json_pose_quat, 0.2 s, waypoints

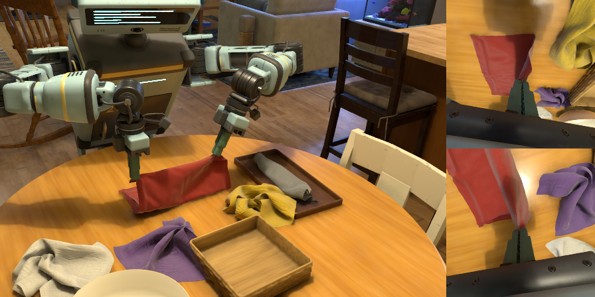R 521 -152 126, 5 0 -100, 100 1 5, 2. L 504 100 128, 2 -43 -90, 99 -9 6, 2. Base. Camera 1450 -469 717, -75 47 -47, 51 86 5
{"right": {"position": [0.521, -0.152, 0.126], "rotation": [0.016, 0.702, 0.712, 0.017], "gripper": 0.002}, "left": {"position": [0.504, 0.100, 0.128], "rotation": [0.170, 0.723, 0.655, -0.140], "gripper": 0.002}, "base": [0.000, 0.000, 0.000]}

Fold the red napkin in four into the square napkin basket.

{"right": {"position": [0.500, -0.152, 0.113], "rotation": [0.007, 0.704, 0.710, 0.008], "gripper": 0.004}, "left": {"position": [0.480, 0.100, 0.116], "rotation": [0.162, 0.721, 0.658, -0.143], "gripper": 0.004}}
